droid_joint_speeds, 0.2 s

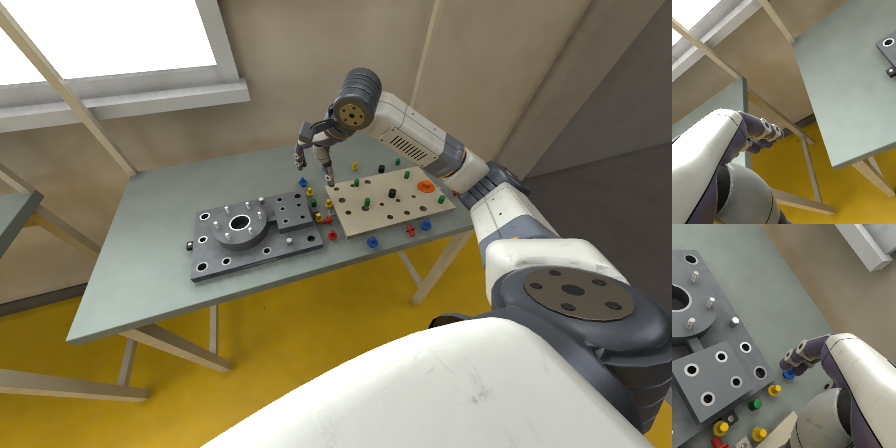R joints 59 50 -42 115 60 -87 30, 550 -211 187, 0 0 -100, 95 32 0, 89, tips 15 -6 124, 23 96 126, 6 100 125, -10 40 67, -22 39 60. L joints -7 83 53 127 91 -100 32, 373 399 325, 0 0 -100, -100 0 0, 96, tips 15 12 123, 21 -106 124, 4 -106 125, -13 -107 122, -28 -104 102. Torso joints 687. Base. Head -28 50. Camera 118 -36 542, 56 -30 -77, -47 -88 0

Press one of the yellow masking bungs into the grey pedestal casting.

[-0.13, -0.02, -0.08, 0.09, -0.33, -0.03, 0.40, 0.28, 0.000, 0.036, 0.003, 0.002, -0.028, 0.001, 0.000, -0.033, 0.000, 0.000, 0.000, 0.000, 0.000, 0.000, 0.000, 0.00, 0.00, 0.00, 0.00, 0.00, 0.00, 0.00, 0.00, 0.000, 0.000, 0.000, 0.000, 0.000, 0.000, 0.000, 0.000, 0.000, 0.000, 0.000, 0.000, 0.000, 0.000, 0.000, 0.000, 0.000, 0.000, 0.00, 0.00, 0.00]
